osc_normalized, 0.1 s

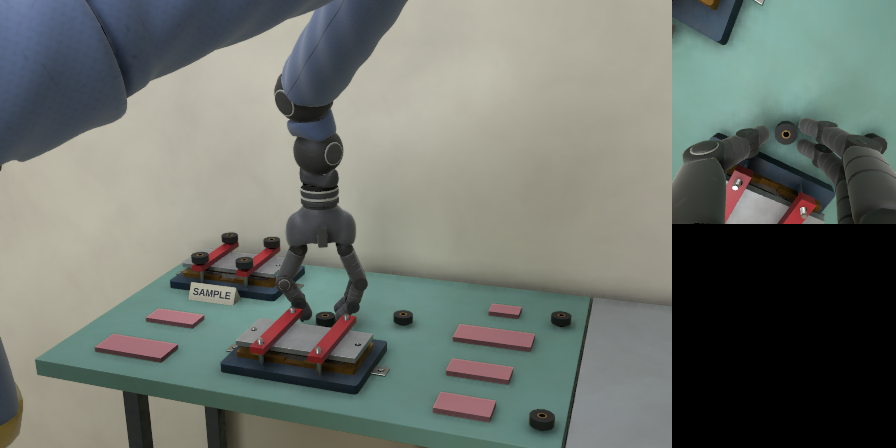R 732 71 831, 0 0 -100, 80 -60 0, 36, tips 0 -30 177, 15 29 178, -15 28 178. Base. Camera -56 -875 1376, 62 72 -31, 75 -66 -2

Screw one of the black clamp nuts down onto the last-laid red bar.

[0.004, -0.001, -0.009, 0.000, 0.000, 0.000, 0.65, 0.000, 0.009, 0.000, 0.000, -0.008, 0.000, 0.000, -0.008, 0.000, 0.000, 0.000, 0.000]
